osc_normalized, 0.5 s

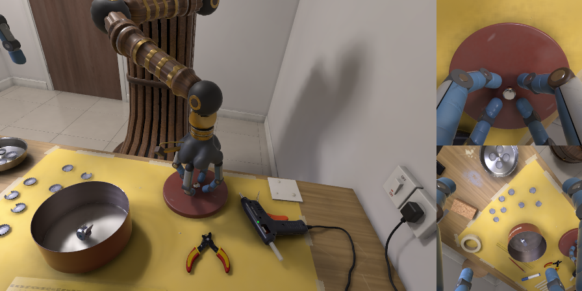R 790 -140 379, 0 0 -100, 0 100 0, 195, tips 0 -110 179, 109 0 179, 0 109 179, -109 0 179. L 720 340 36, 0 0 -100, -30 -95 0, 40, tips 0 30 179, 29 0 179, 0 -30 179, -29 0 179. Camera 1242 381 559, -82 1 -58, -8 99 13

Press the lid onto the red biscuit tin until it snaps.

[0.000, 0.000, 0.000, 0.000, 0.000, 0.000, -1.00, 0.000, 0.000, 0.000, 0.000, 0.000, 0.000, 0.000, 0.000, 0.000, 0.000, 0.000, 0.000, 0.000, -0.005, -0.006, 0.000, 0.000, 0.000, 0.66, 0.000, -0.025, 0.000, -0.034, 0.000, -0.001, 0.006, 0.034, 0.003, 0.033, 0.000, -0.001]
